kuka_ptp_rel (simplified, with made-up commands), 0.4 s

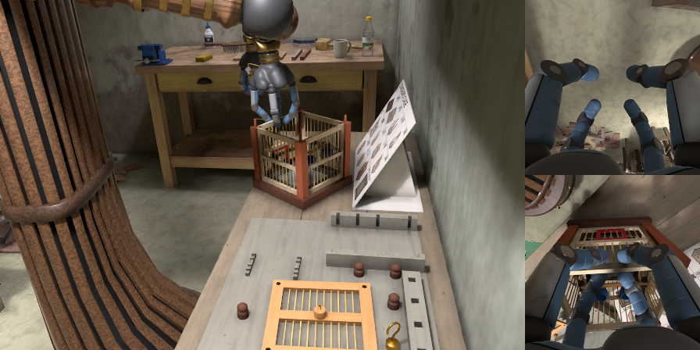R joints -1 77 -102 96 70 -80 102, 505 219 205, 8 0 -100, 100 -1 8, 28, tips 0 -23 179, 24 0 179, 0 24 179, -24 0 179. L joints 40 67 93 54 -73 -74 35, 367 939 105, 0 1 -100, 67 -74 -1, 60, tips 0 40 179, 39 0 179, 0 -40 179, -40 0 179. Torso joints 488. Camera 584 -1123 673, -9 89 -44, 100 7 -7

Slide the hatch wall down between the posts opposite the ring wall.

R: PTP_REL {A1 1.53, A2 1.80, A3 3.76, A4 1.73, A5 5.98, A6 -3.24, A7 -2.89}
R: GRIP(27.8)
L: PTP_REL {A1 -0.06, A2 0.02, A3 0.01, A4 0.13, A5 0.02, A6 -0.03, A7 -0.07}
L: GRIP(60.5)
